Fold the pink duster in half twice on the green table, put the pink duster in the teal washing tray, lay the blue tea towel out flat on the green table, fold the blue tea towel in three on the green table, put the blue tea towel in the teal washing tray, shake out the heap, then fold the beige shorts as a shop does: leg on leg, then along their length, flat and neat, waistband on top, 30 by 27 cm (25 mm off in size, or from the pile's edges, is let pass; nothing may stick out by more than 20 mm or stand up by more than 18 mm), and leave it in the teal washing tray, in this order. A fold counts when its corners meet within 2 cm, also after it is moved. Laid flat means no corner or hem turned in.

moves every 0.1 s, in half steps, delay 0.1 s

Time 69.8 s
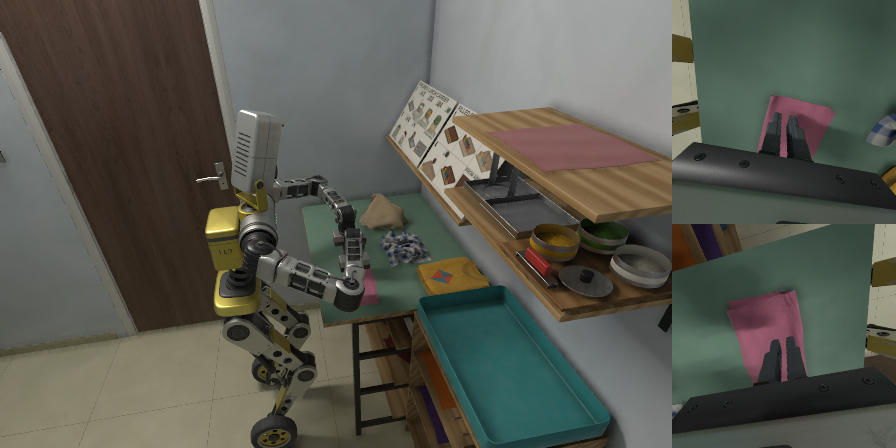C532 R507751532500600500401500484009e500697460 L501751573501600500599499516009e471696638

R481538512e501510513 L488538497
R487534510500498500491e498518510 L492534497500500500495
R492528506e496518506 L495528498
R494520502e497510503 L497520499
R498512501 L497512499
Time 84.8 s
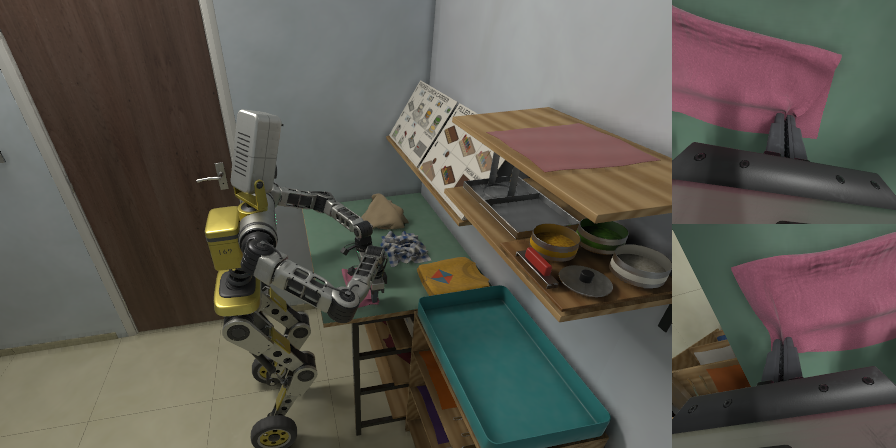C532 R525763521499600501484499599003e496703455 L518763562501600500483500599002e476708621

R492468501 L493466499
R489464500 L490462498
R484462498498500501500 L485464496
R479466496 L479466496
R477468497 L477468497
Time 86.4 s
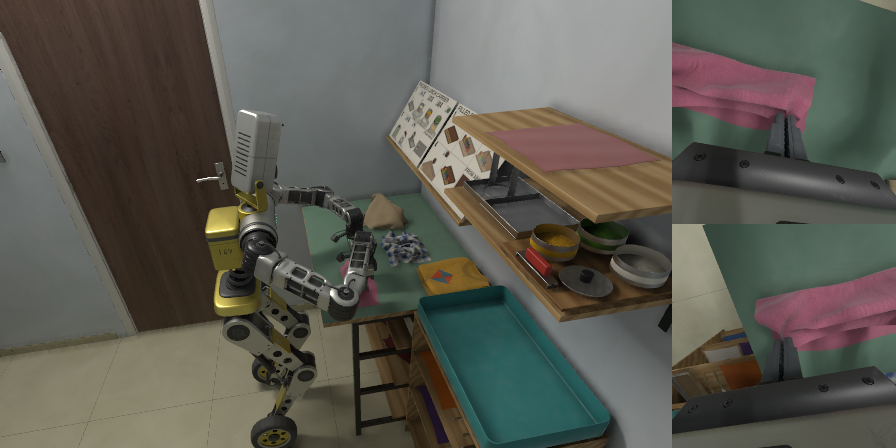C532 R515746520499600500483500599003e496697451 L509746560499600500484500599002e477703624

R489466496500500496500 L492468497500500496500e508470508
R491460495499500494500 L490460498501500493500e510456509
R493454494501500493500 L492452497501500493500e510448509
R495448493501500493500 L494448496501500493500e509444507
R497448493501500493500 L498448496501500493500e508452503
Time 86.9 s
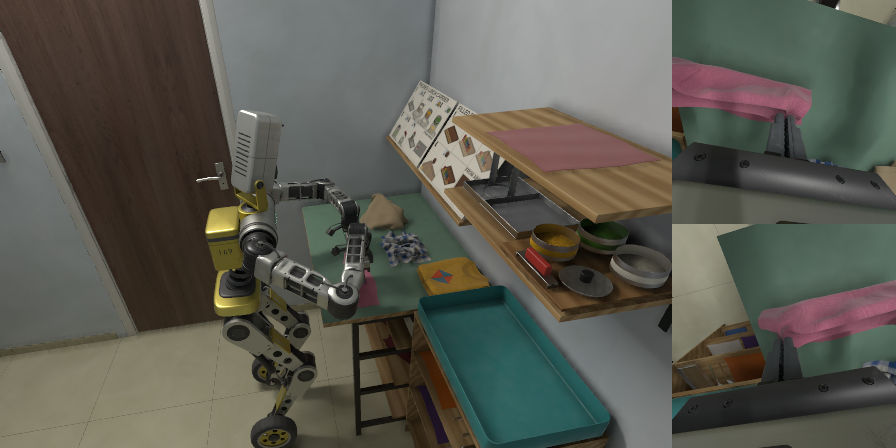C532 R513736519505600501483500599003e496694449 L506735559505600501484500599002e479694626

R503448492501500493500 L503448497501500493500e506454499
R510450493501500493500 L509448496501500493500e506446499
R515450495501500493500e503464497 L515450495501500493500
R522452495501500493500e501452493 L522452495501500493500
R528452494501500493500e500456496 L528452494501500493500
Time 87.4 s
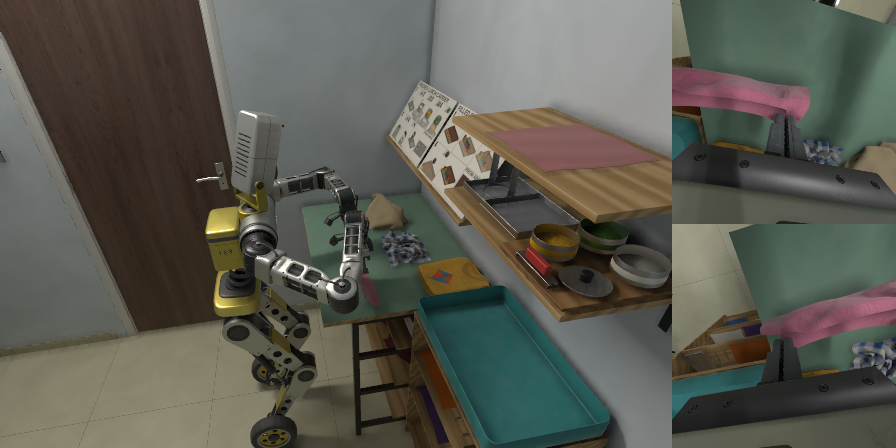C532 R515721517512599502483500599003e497686448 L509721558512599502484500599002e481681625

R530456494499500494500 L531458495502500495500
R533456496501500493500 L534458494501500493500e504462485
R535462496501500493500 L536460493500500491500e503458486
R538462492501500493500e499472498 L537460490500500491500e502460484
R538464488501500493500e496466495 L538464488
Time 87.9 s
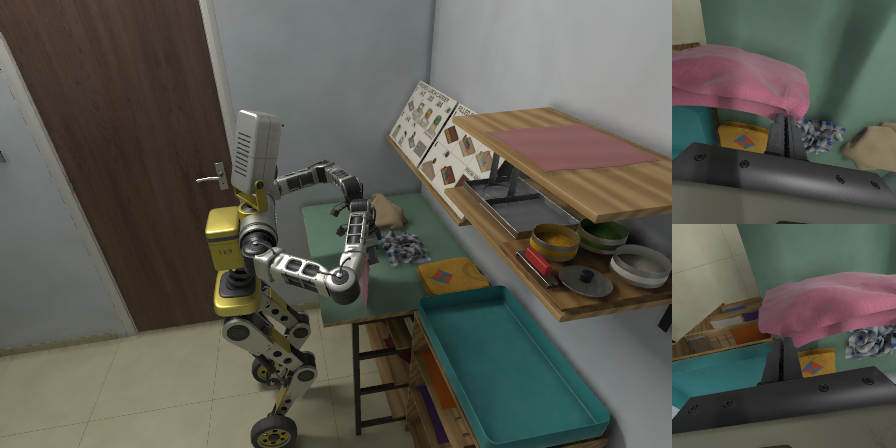C532 R524710516519598503483500599003e497678447 L518709556519598503484500599002e482671621

R539466485501500493500e496474495 L540468487500500496500
R543470484e497482497 L541470484499500494500
R542474482500500496500 L542474482500500496500
R539478483500500496500 L540478482500500496500
R534482483 L534482483502500495500
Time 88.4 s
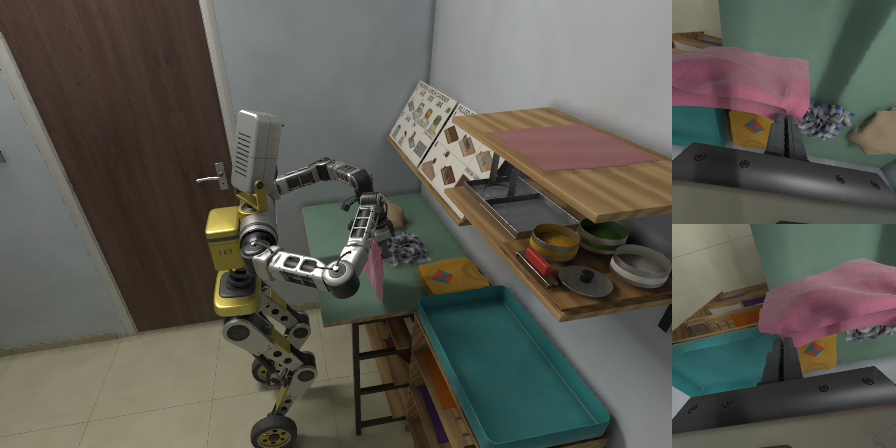C532 R535701512523597504483500599003e496672447 L529701552523597503484500599002e484665614

R528486488501500497500 L528486488
R520492491 L520492491
R511496495499500498500 L511496495
L504500498499500498500
L500500500
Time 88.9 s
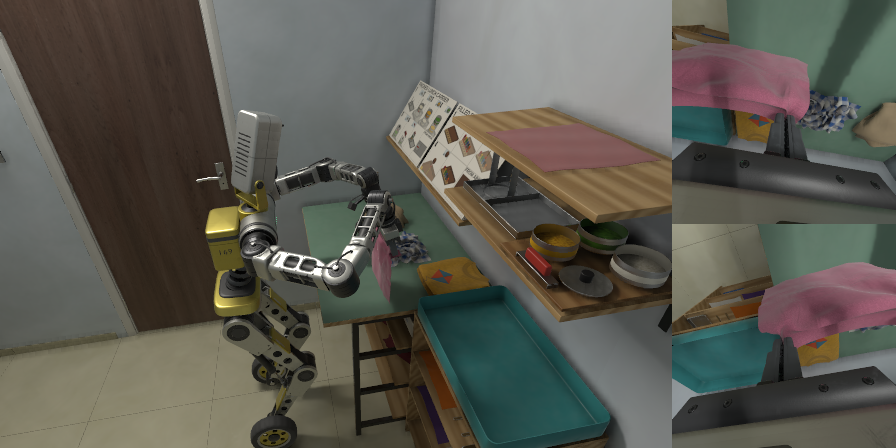C532 R541698509525597504483500599003e496671447 L534698550525597504484500599002e485663607

hold
hold
hold
hold
hold
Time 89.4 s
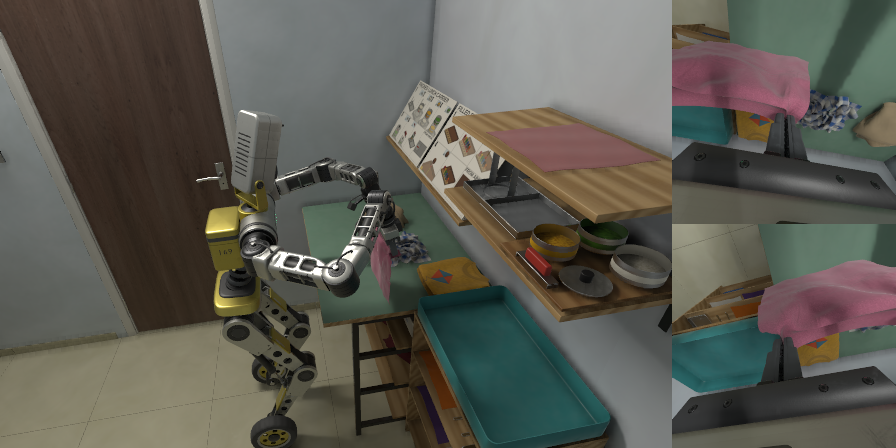C532 R541698509525597504483500599003e496671447 L534699550525597504484500599002e485663608

hold
hold
hold
hold
hold
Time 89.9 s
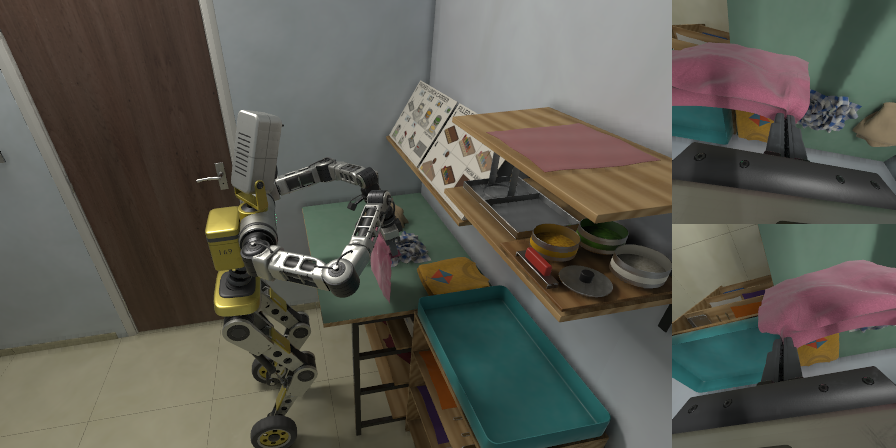C532 R541699509525597504483500599003e496671447 L534699550525597504484500599002e485663608

hold
hold
R509504500 L507504501
R516510502 L517510504
R521520504 L521520504
R521526504 L521526504
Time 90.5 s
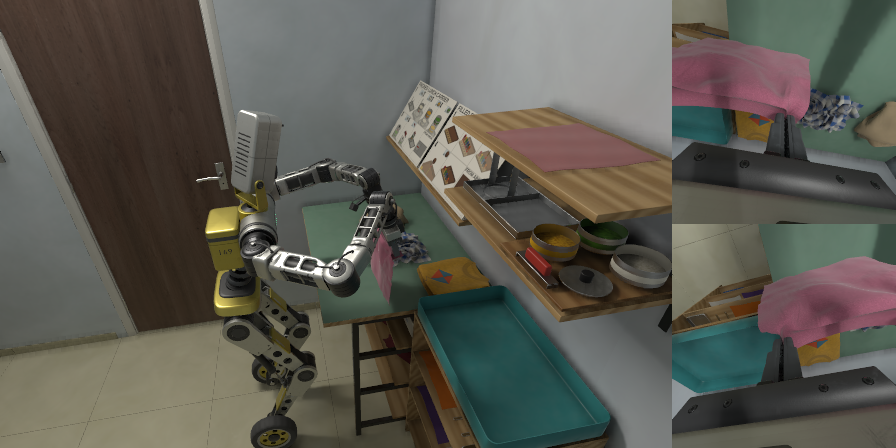C532 R543700509525597504483500599003e497671447 L537700550525597504484500599002e485664607

R511534500 L510534502
R497538497 L496538500
R483538496 L484538498
R476536495501500502500 L477536497501500502500
R472532495 L470534496500500504500
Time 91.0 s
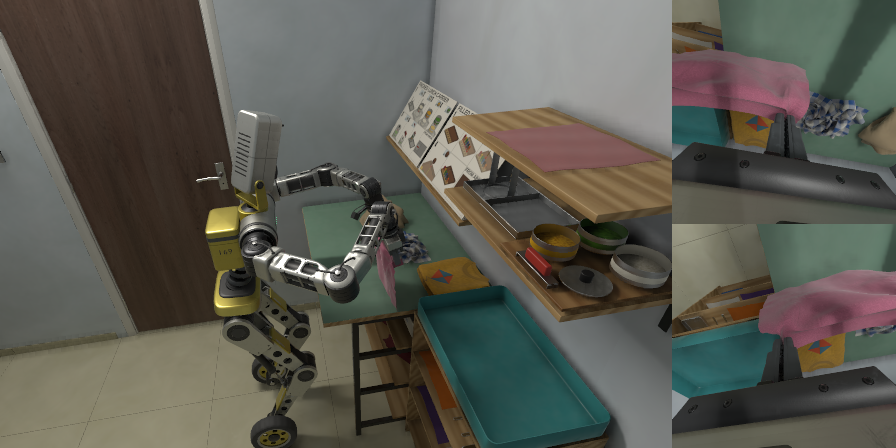C532 R543710509525597504483500599003e496675446 L536710550525597504484500599002e486669608

R467530495500500504500 L467530495498500505500e497508514
R463528494499500507500 L465526494498500505500e498508512
R463526494499500507500 L463524494500500504500
R463524494498500505500 L462524493500500504500
R462524493498500505500 L461524495499500507500
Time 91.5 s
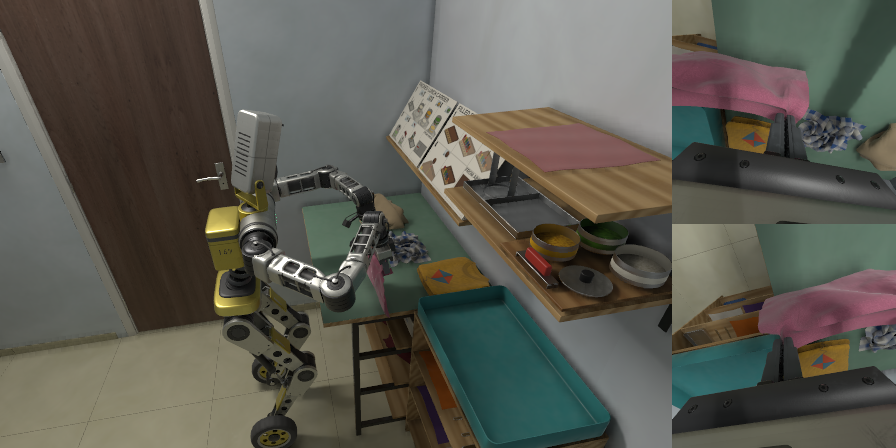C532 R534717508521598504483500599003e494679442 L527718549521598503484500599002e486673612

R462522493500500504500 L461522495499500507500
R463522494501500506500 L462522493500500504500
R463524494499500507500 L462524493499500507500
R463526494498500510500 L463526494498500510500
R463526494498500510500e492500491 L463526494498500510500
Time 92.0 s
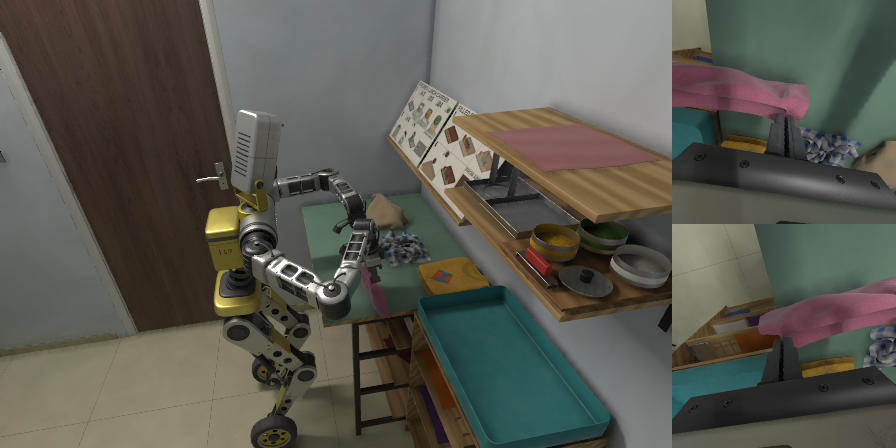C532 R523724506515599502483500599003e491682438 L516724547515599502484500599002e485677614

R462526493498500510500e491504489 L463526494500500509500
R462526493500500509500e491506489 L463526494500500509500
R463528494498500512500e492512491 L463528494498500512500e501520502
R463522494498500510500 L465524494498500512500e499508503
R461524495498500510500 L462524493498500510500e499512498
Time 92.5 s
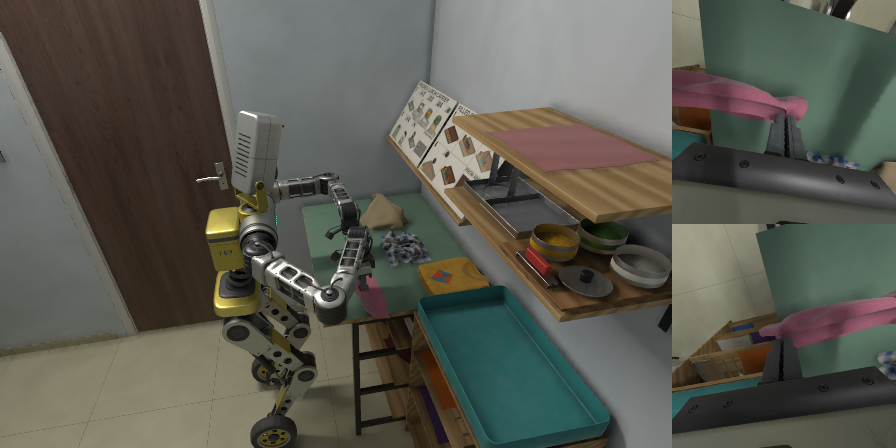C532 R513731504506600501484500599003e488684435 L506731545506600501484500599002e485682614

R462526493500500509500 L460526493500500509500
R464524492500500509500 L463522494499500507500
R465520494 L465520494
R471516498 L472516495499500503500
R477512497 L479512496
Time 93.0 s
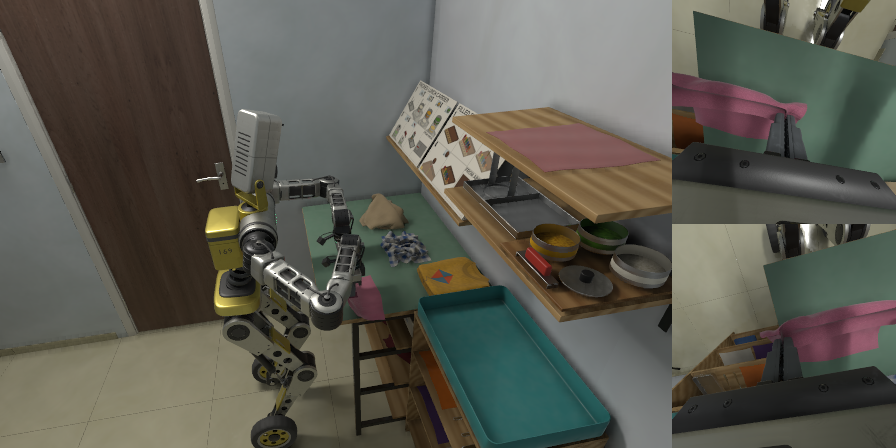C532 R503737502499600500483500599003e486686433 L496737544500600500484500599002e485686615

R483508496 L483510496
L490506498
R497502499
R500502500
hold
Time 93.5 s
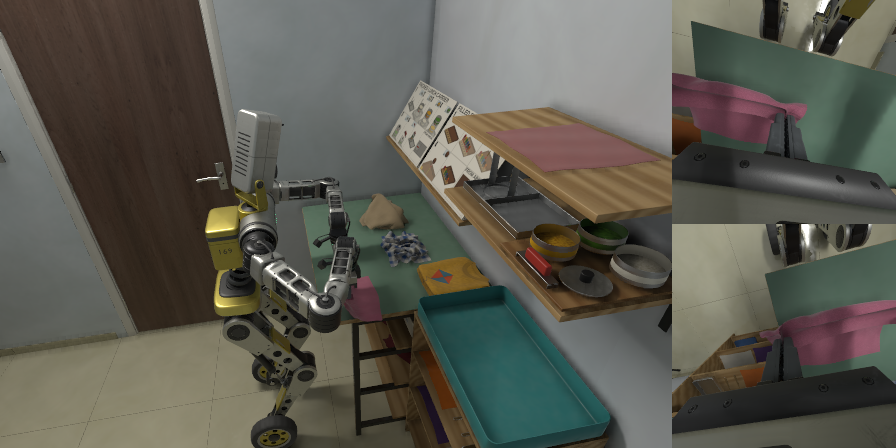C532 R500739502500600500483500599003e484687432 L493739543499600500484500599002e484688615

hold
R503502501 L503502501
R507508501 L507508501
R510514502 L512514503
R512518502 L515518504
R517520504 L517520504
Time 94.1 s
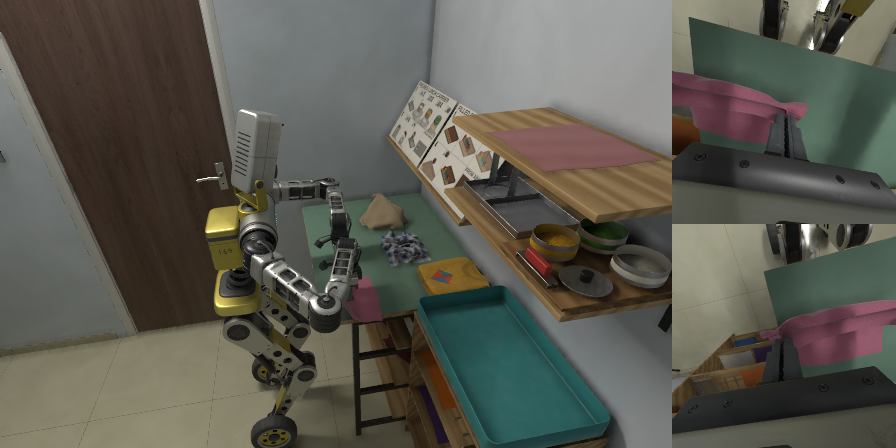C532 R501741502499600500483500599003e485688432 L495741543499600500484500599002e484689615

R521520504 L520522502
R521520504 L523522503
R521520504 L523520503
R523520503 L523518503
R525520502 L526518504
